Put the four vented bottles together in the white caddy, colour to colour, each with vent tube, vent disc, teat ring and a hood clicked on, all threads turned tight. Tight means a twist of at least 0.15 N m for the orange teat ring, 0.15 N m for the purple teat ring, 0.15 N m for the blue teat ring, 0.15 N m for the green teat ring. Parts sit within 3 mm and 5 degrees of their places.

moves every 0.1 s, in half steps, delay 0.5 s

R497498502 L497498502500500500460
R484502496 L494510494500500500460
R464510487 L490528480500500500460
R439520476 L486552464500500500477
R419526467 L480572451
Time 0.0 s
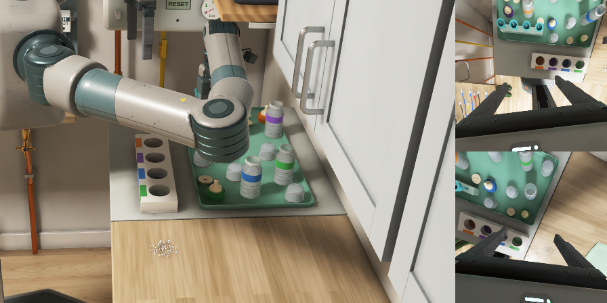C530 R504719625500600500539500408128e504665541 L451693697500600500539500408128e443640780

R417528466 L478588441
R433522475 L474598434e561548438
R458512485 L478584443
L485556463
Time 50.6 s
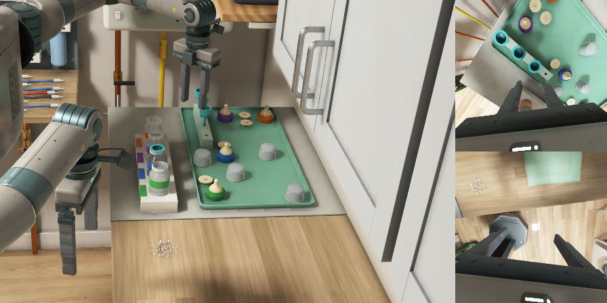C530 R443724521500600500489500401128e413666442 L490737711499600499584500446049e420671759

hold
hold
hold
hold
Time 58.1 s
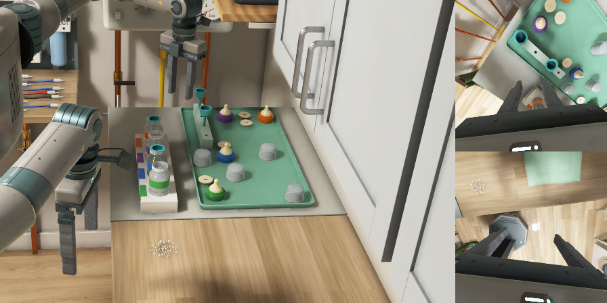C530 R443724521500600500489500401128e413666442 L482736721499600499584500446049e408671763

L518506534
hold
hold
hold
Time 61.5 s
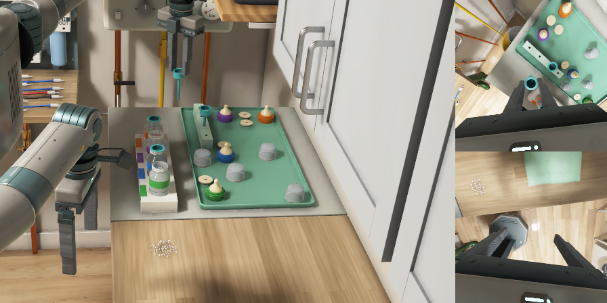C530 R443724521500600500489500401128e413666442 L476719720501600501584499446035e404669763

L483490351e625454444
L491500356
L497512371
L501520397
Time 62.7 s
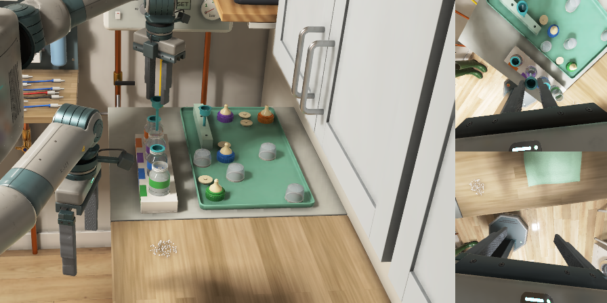C530 R443724520500600500489500401128e413666442 L466716666500600500584500446035e443662747

L497524499
L498552501
L497580502
L498592501
L498590501e496538505
L497582499e501532502
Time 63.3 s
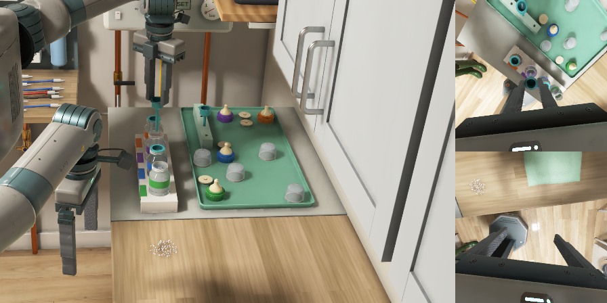C530 R443724520500600500489500401128e413666442 L466716666500600500584500446035e443662747

L497568499
L497554499
L497536502
L498518501
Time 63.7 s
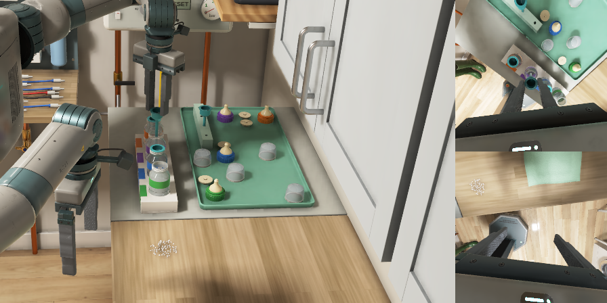C530 R443724520500600500489500401128e413666442 L467725666500600500584500446035e442667747

hold
hold
hold
L497498499500500500514
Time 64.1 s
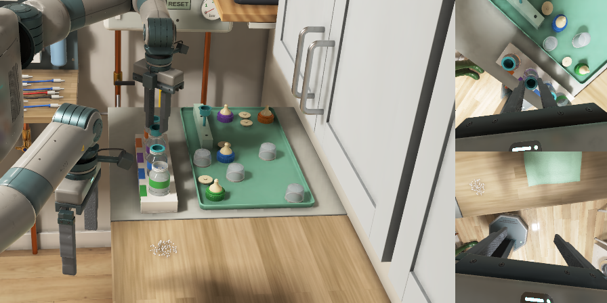C530 R443724520500600500489500401128e413666442 L466737666500600500584500446035e442671748

hold
hold
hold
L499496503
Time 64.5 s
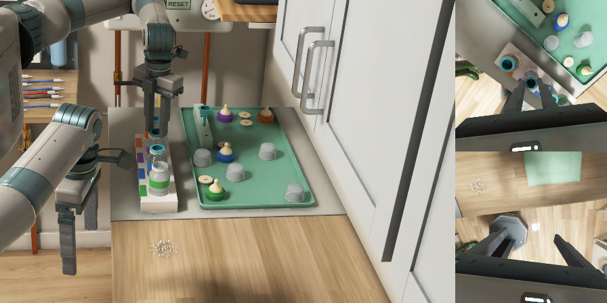C530 R443724520500600500489500401128e413666442 L466740666500600500584500446035e442673748

L504480511
L515464526
L535458554
L552466583
L569482610
L578496626
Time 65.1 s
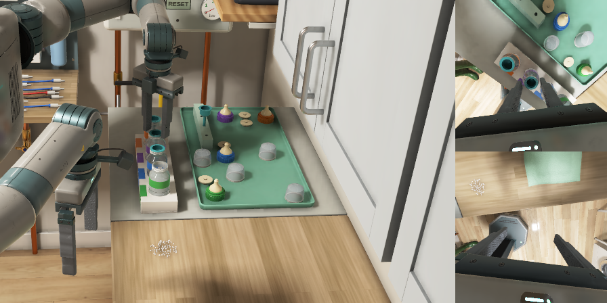C530 R443724520500600500489500401128e413666442 L466740666500600500584500446049e442672748

L585508633
L586516635
L582520633e468502517
L579522628e478500511
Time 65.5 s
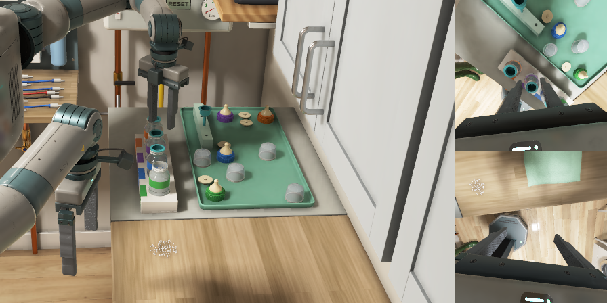C530 R443724520500600500489500401128e413666442 L471735672500600500584500446049e437671751

L571522614
L559520595
L541514564
hold
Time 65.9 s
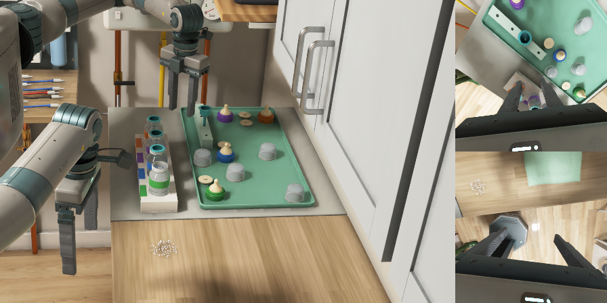C530 R443724521500600500489500401128e413666442 L485735694499600499584500446049e426672756

hold
hold
hold
hold
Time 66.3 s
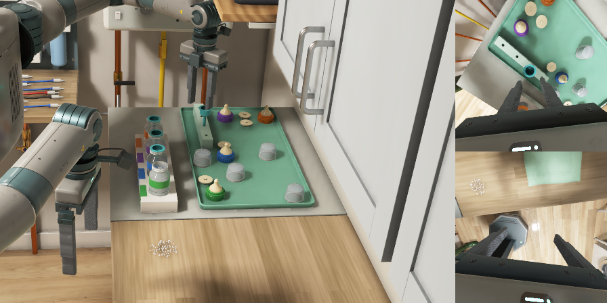C530 R443724521500600500489500401128e413666442 L496739711499600499584500446049e424672757

L497514499
L497528499
L497528499
hold
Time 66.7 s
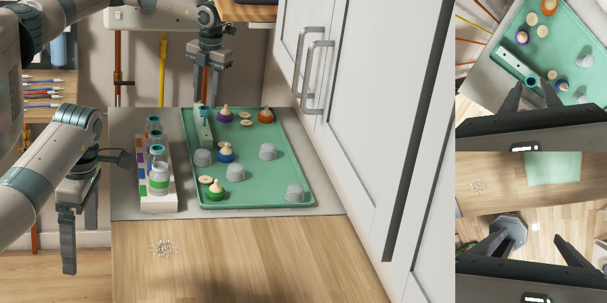C530 R443724521500600500489500401128e413666442 L498739714500600500584500446049e424672757

hold
hold
hold
L497498499500500500483
hold
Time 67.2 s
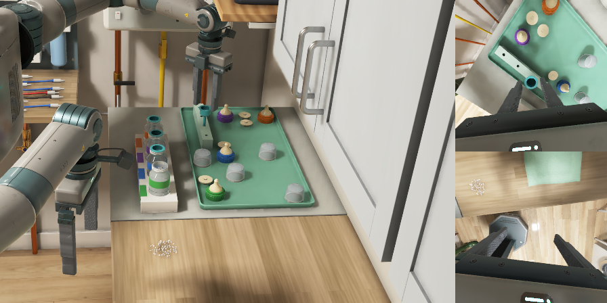C530 R443724521500600500489500401128e413666442 L498743714500600500584500446049e424673757

hold
hold
L497494499500500500496
L497474499
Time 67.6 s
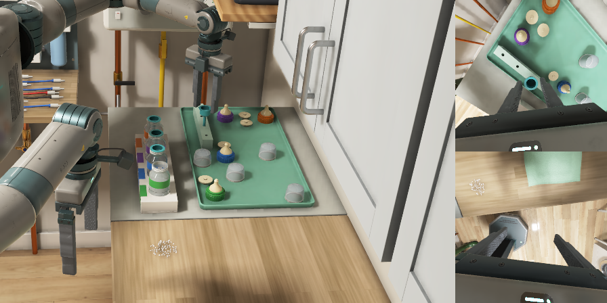C530 R443724521500600500489500401128e413666442 L498743714500600500584500446049e424673757

L498448497
L498426489
L500418477
L502420445
L506428413
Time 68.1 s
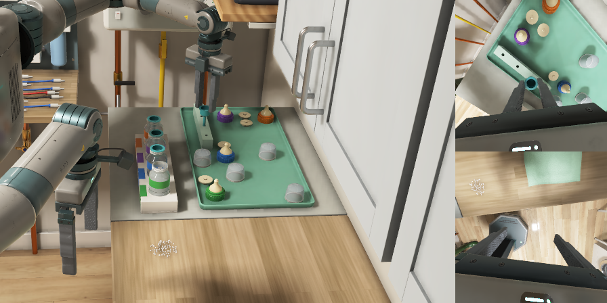C530 R443724521500600500489500401128e413666442 L498743714500600500584500446035e424673757

L504436386
L501444369e583478455
L493452360e587476448
L486458357500500500500e589472442
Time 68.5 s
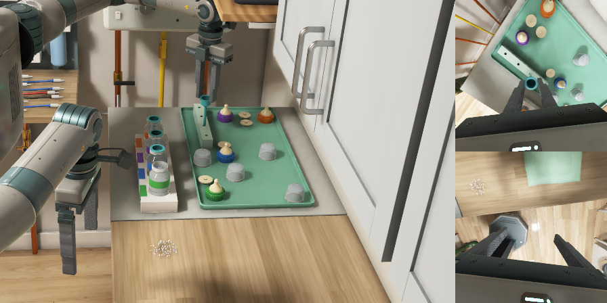C530 R443724521500600500489500401128e413666442 L498733713500600500584500446035e424671757

L479464356e588476438
L473466358e586478434
L466470357e582478434
L457474358
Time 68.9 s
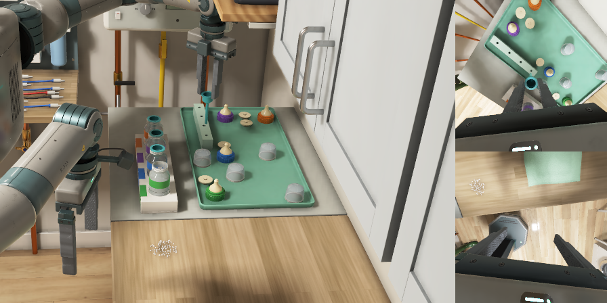C530 R443724521500600500489500401128e413666442 L499723693500600500584500446035e437668751

L449482360
L441490363
L433496365
L429496370e574480409
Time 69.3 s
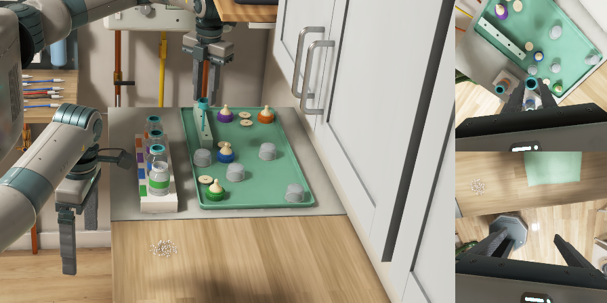C530 R443724520500600500489500401128e413666442 L496718672500600501584500446035e450664742

L426492381
L430488395
L433494412
L442502427
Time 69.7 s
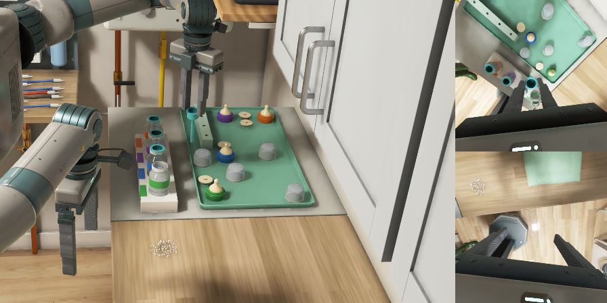C530 R443724520500600500489500401128e413666442 L489716653500600501584500446035e459662733

L457506451
hold
L488502491
hold
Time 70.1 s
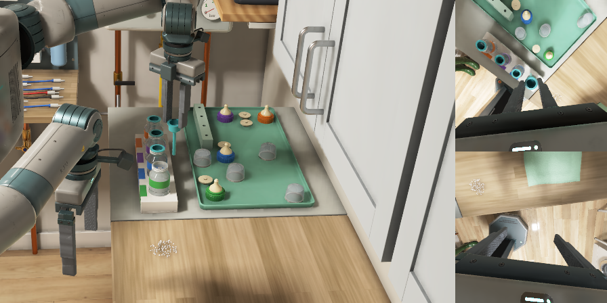C530 R443724520500600500489500401128e413666442 L477715633501600501584500446035e471658717

hold
hold
hold
hold
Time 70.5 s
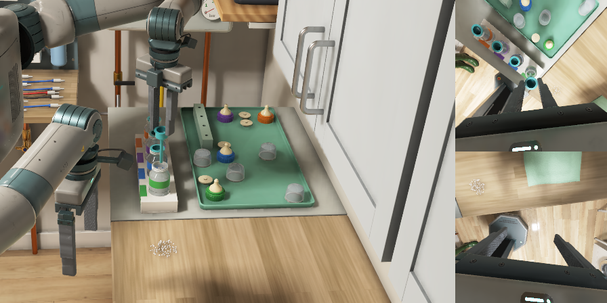C530 R443724520500600500489500401128e413666442 L472716627500600500584500446035e475657711

hold
L499500503
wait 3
L497524502
L497552502
L498580504e503546501
L498592504
L498588504
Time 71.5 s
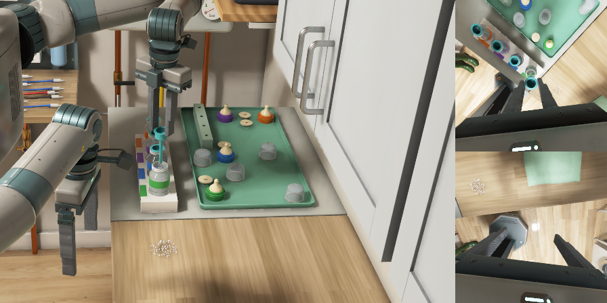C530 R443724520500600500489500401128e413666442 L472716627500600500584500446035e475657711

L497580502
L497566502
L498554501
L498536501
